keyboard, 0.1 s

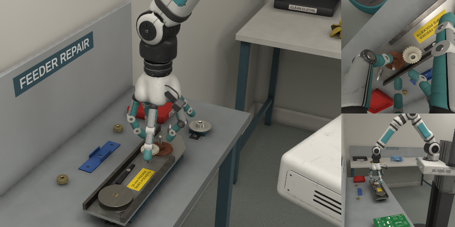R -18 631 1011, 0 100 0, -88 0 47, 45, tips 0 -30 146, 103 -34 137, 18 25 147, -18 25 147, -103 -33 138. Base. Camera 725, 1 50 87, 100 -2 0

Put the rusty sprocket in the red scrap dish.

> d1 f4 w2 little -1 0 -1
